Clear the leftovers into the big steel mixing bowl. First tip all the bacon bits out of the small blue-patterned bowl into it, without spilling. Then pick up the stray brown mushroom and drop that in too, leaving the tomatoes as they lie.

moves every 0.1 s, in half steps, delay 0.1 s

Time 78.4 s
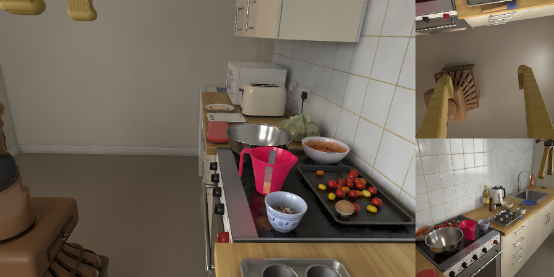C521 R450495350500600500504500400140

hold
R512510509499500498500
R532526526495502495500
R547542540494504492500
R556548546493504488500
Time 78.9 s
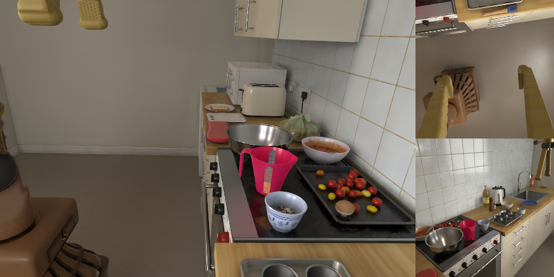C521 R455499353502600498503498400140

R561554550494504486500
R568560554492504483500
R570562555495504482500
R570562556495504480500
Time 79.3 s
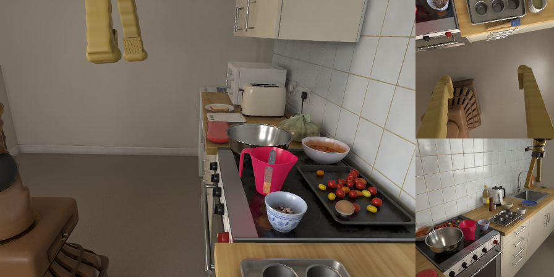C521 R468512365511599492500492400140

R572564555495504480500
R572564555498504479500
R573566553498504479500
R573566553498506479500
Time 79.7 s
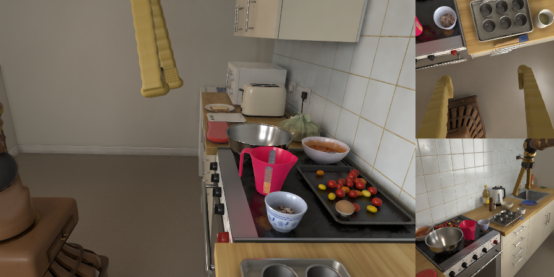C521 R484525376523597488495489401140

R573566553500506477500
R571566551502504478500
R571568551502504478500
R573568551502504478500
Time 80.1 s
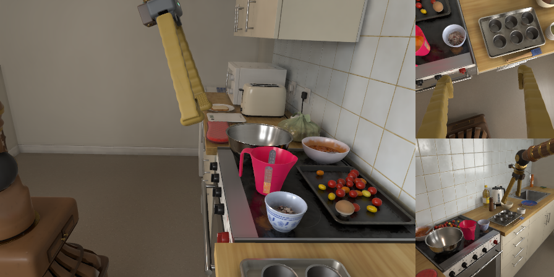C521 R499540388535592486489489401140

R572570549502504478500
R572572547503504476500
R571572544504504476500
R571574542504502476500
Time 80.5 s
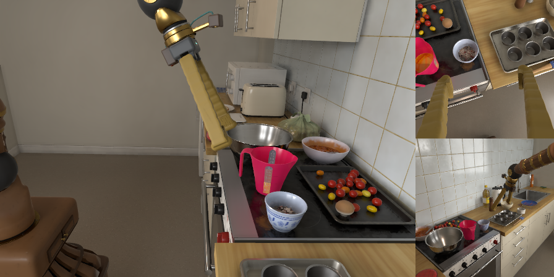C521 R514555398548586485484491402140

R572576539505502474500
R571576534503502474500
R567578529503502474500
R562576523503502476500
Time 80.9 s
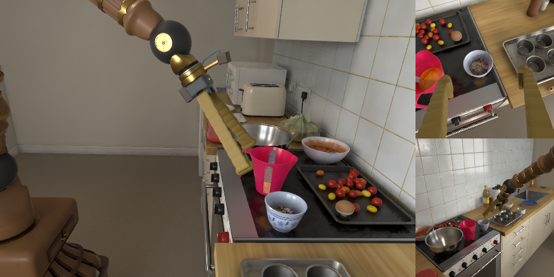C521 R530571406561577485481496402140

R552566514500502477500
R540554507499500481500
R524534503499500487500
R510516503500500494500
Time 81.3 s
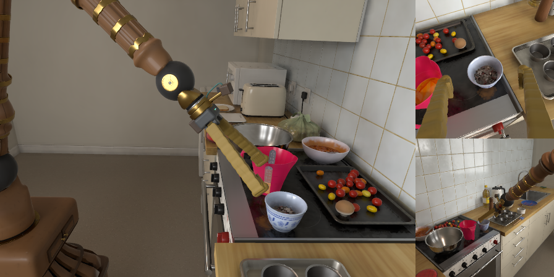C521 R539584408571568485480500402140

hold
hold
R502502501
R516516496500500494500
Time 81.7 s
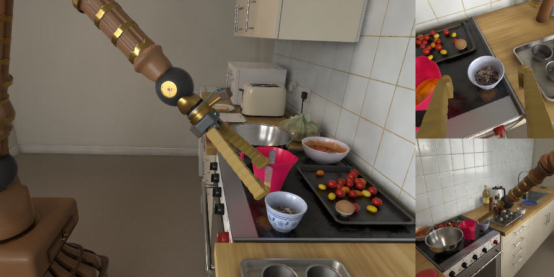C521 R540585408573567485480500402140

R529534491497500489500
R540548490497500487500
R544554489498500485500
R544554489497500487500
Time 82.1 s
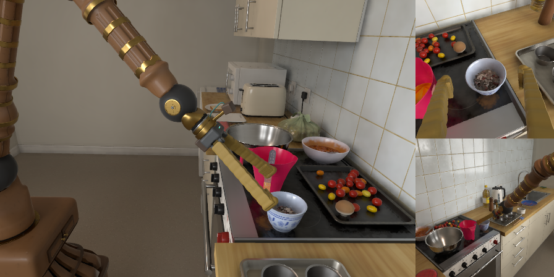C521 R547593407577561484480500402140

R540548490497500489492
R533538493498500491500
R524528496498500493500
R513516497
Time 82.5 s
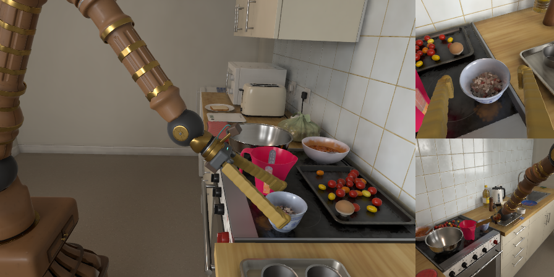C521 R555603405581556483480500402136

hold
hold
R498498499500500500466
hold
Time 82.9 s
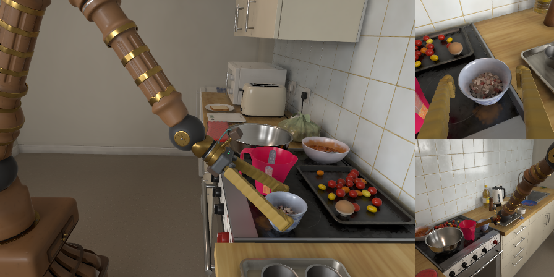C521 R556604405582555483480500402130

hold
hold
hold
hold
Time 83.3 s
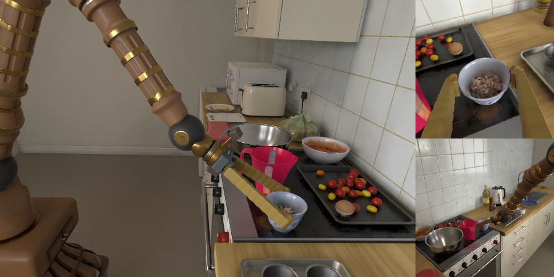C521 R556604405582555483480500402109

hold
hold
hold
hold
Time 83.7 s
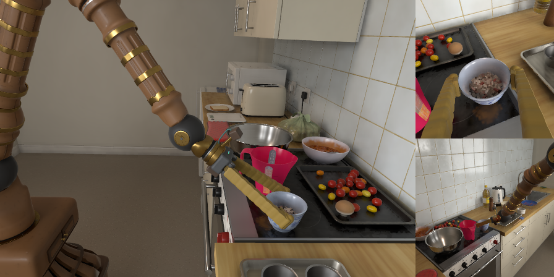C521 R556604405582555483480500402108

R500474500
R500446500
R499420502
R499404502
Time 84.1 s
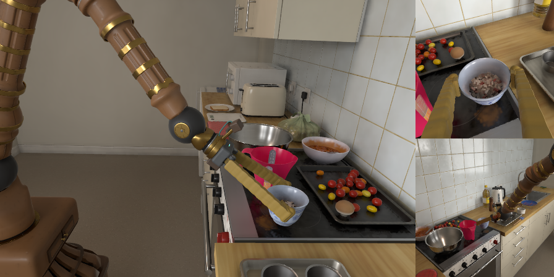C521 R556597405582555483480500402108

R500394500
R500396500
R500410500
R500430500
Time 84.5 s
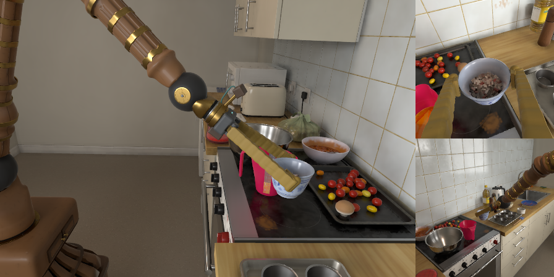C521 R556576405582555483480500402108

R500458500
hold
hold
R500500500501500498500
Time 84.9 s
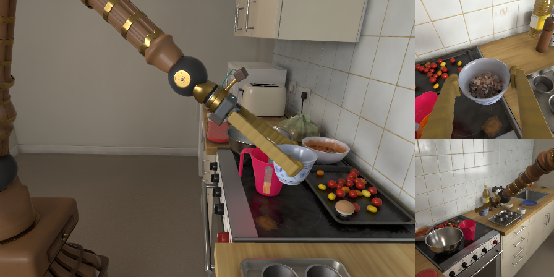C521 R556568405582555483480500402108

hold
hold
R500482521498498499500
R502466546496492501500
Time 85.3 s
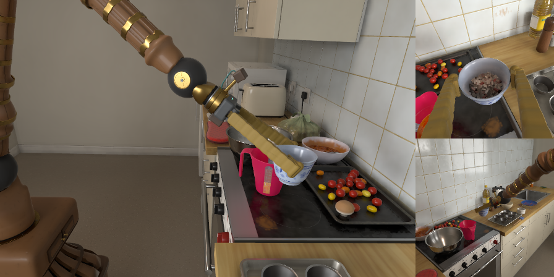C521 R556568405582554483480500402108

R503462573489484501500
R505470597485478502500
R505482609479474502500
R506492614477470502500
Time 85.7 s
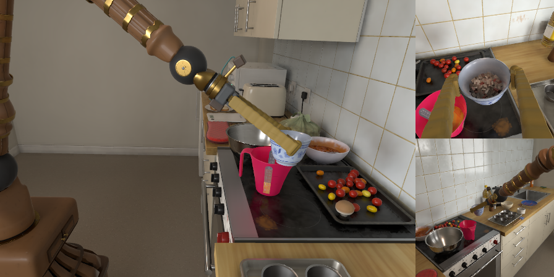C521 R556562421583554488492491401108

R507498612475470501500
R507500612475468499500
R506500614473468499500
R504502613473470499500
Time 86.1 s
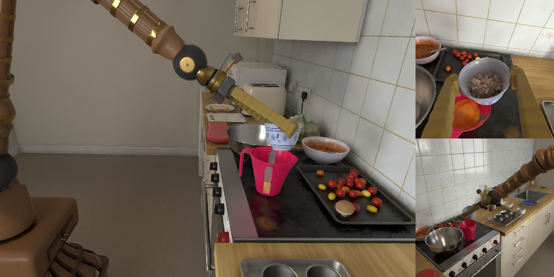C521 R558561444585553496514472405108

R503502609475470499500
R504502607475470499500
R503500601474470497500
R504502590472472495500
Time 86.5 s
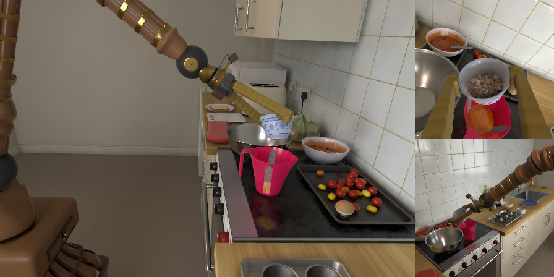C521 R559562466585553504532454417108

R504504576471472494500
R501508563471474494500
R500508552471474492500
R501508542472476490500
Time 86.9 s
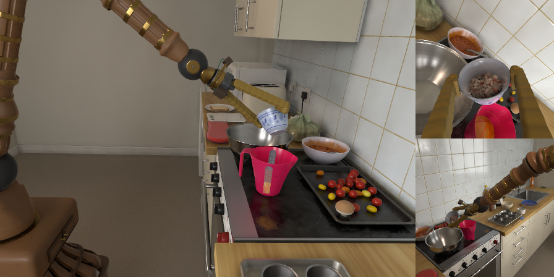C521 R559563481586550509544436437108

R501510535470478490500
R500510529468478489500
R500510521468480489500
R500512515470480490500
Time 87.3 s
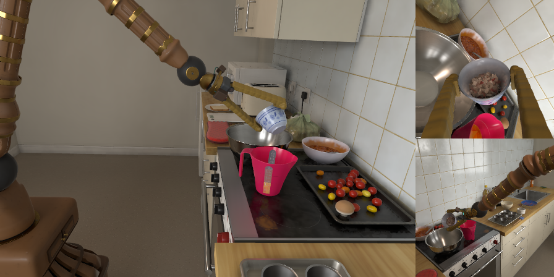C521 R559566488588546513547420462108

R499512512468482489500
R499512510468482489500
R500510508466484487500
R502510509466484487500
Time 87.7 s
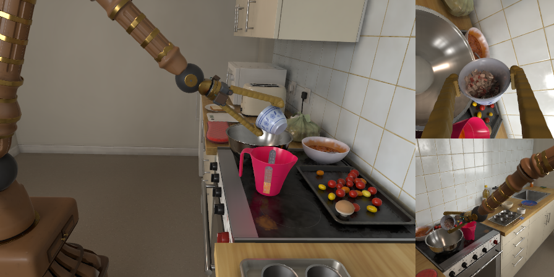C521 R559569491590542514544411489108

R502510509466484487500
R502508509466484487500
R500506508466484487500
R500506508466486487500
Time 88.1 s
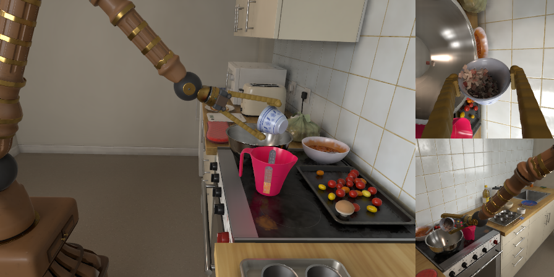C521 R560571493592536515534407517108

R502506509466486487500
R504504507467486485500
R504502507467488485500
R502502507467488485500
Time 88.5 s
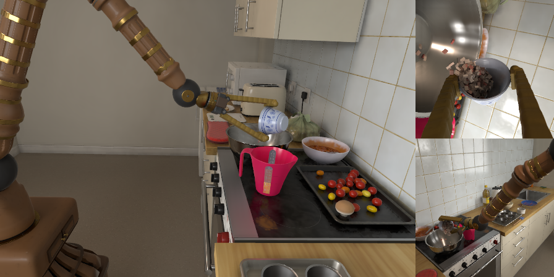C521 R560572494594531516521412543108

R503502505464490486500
R505500505464490486500
R505498505467490485500
R505498505467490485500
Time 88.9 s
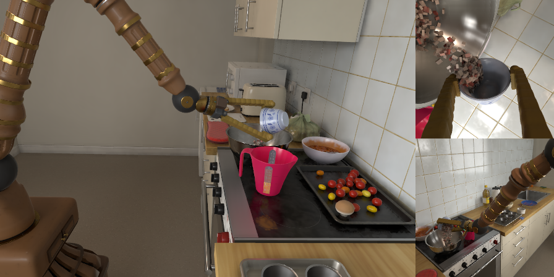C521 R561572496595525516509425565108

R505500505465490484500
R505500505465492484500
R505498505467492485500
R505498505469494485500
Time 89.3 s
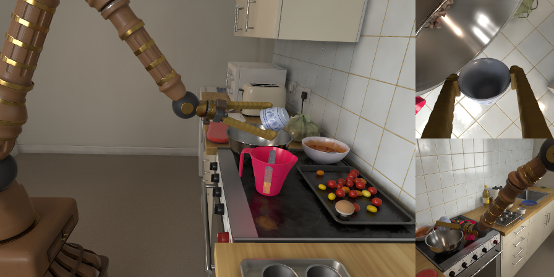C521 R562572497597519517496444583108

R503500505475496487500
R501500502482496491500
R501500502491498495500
R500498500
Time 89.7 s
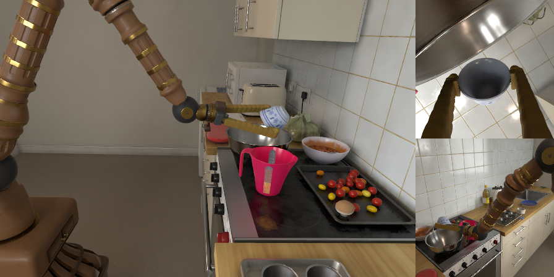C521 R563572498597514518489459591108

hold
hold
R500498500518502503500
R500498500540504507500
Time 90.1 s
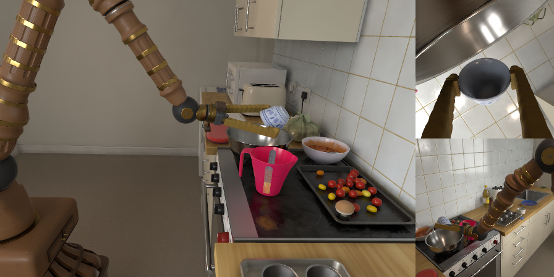C521 R563572498597514518489458590108

R500498500561508511500
R500500500577512515500
R500500500585512515500
R500498500587512516500
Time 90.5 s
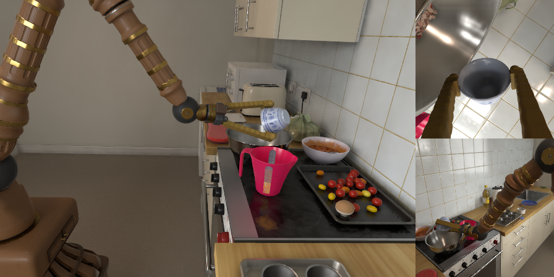C521 R563572498597514518500420560108

R500498500587512516500
R500498500585512515500
R500498500581512514500
R500498500575510514500
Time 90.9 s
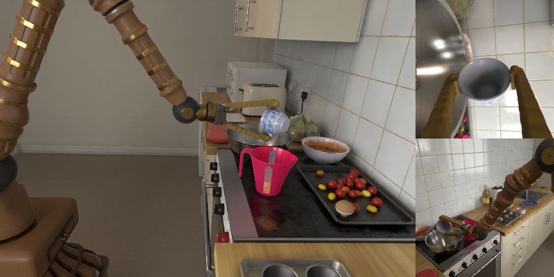C521 R563572498597514518514401500108

R498492493560510515500
R494482484546510515500
R492472477535508518500
R490470475530508519500
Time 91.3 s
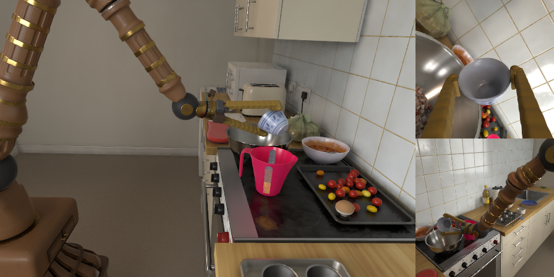C521 R562570496597517517523412458108

R491470473530510519500
R491472471531512517500
R492472462531514517500
R491476450529516516500
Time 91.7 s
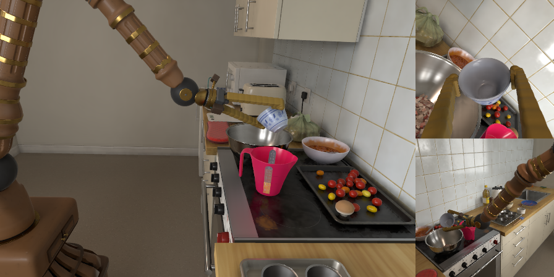C521 R560564490595526515529428437108

R493480436529518516500
R494486424527520516500
R494490409525522513500
R493494398526524511500
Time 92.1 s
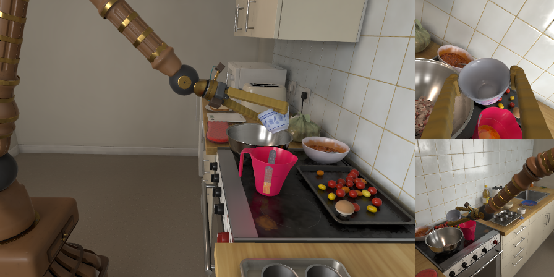C521 R559560475593534509527447420108

R495498391524526511500
R495498389522526510500
R495496389522526510500
R495496389522526510500
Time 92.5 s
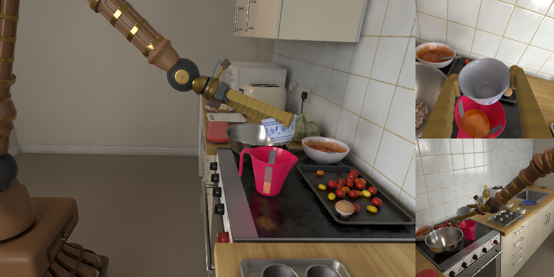C521 R558560452591541500516465408108

R493496388523528508500
R493498388523528508500
R495500389523528506500
R495506389523528506500
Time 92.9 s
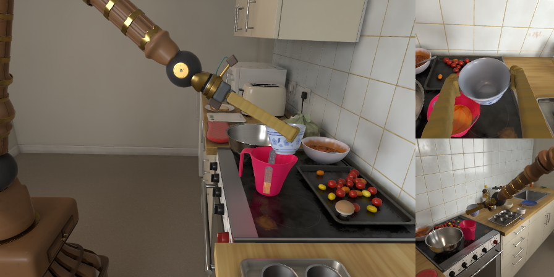C521 R557560429587548491500483402108

R495526397521526506500
R497554412517522505500
R498580433512518503500
R497598458506512502500
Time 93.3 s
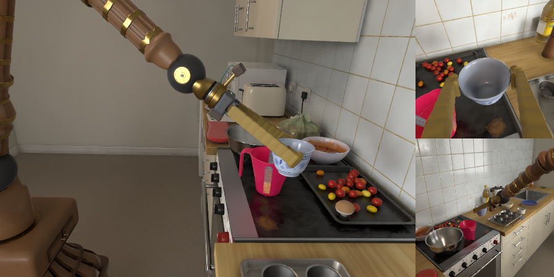C521 R556568409583553485484497401108

R498604477502506501500
R498608491
R500598500
R499584502502500501500
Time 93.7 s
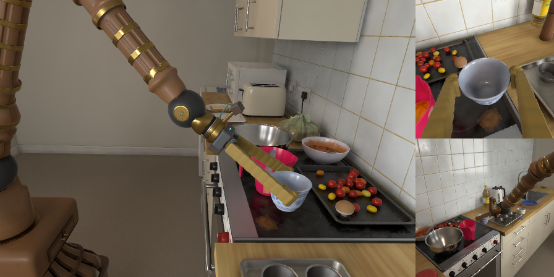C521 R556590405582554482480499402108

R500564500
R498546499
R499528502499500502531
hold
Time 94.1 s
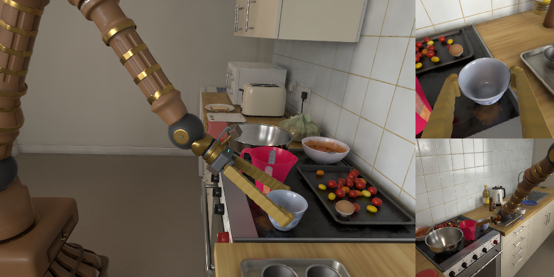C521 R556603405582554483480500402108

R500500500
hold
hold
hold
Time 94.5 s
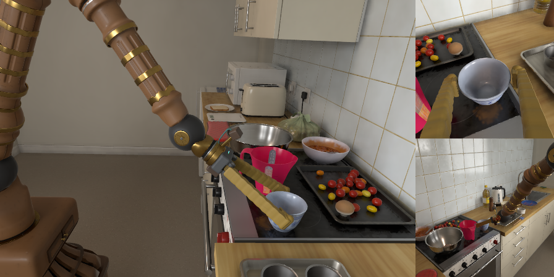C521 R556604405582555483480500402120

hold
hold
hold
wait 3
R500476500501500504500
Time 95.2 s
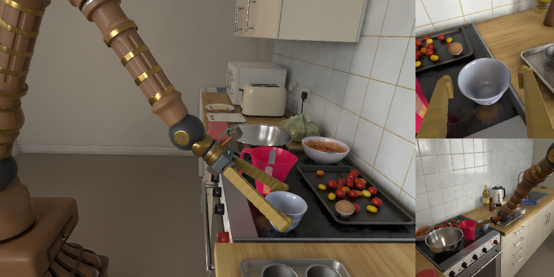C521 R556604405582555483480500402139

R502450501503500511497
R507430504504498522500
R517424507503496528487
R534438511502494532500
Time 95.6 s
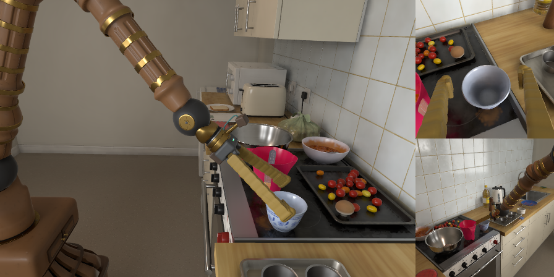C521 R557595405577561484480500402139

R550460516503490534482
R561480519503486536500
R567490520501484534479
R571500522502484532500
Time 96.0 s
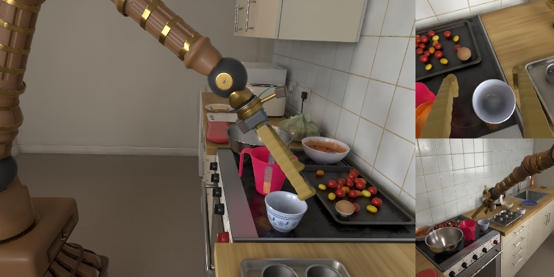C521 R566585408561579490487497401115

R574506525502482532481
R576508525502480532500
R575510523502480530479
R571508522503480526500
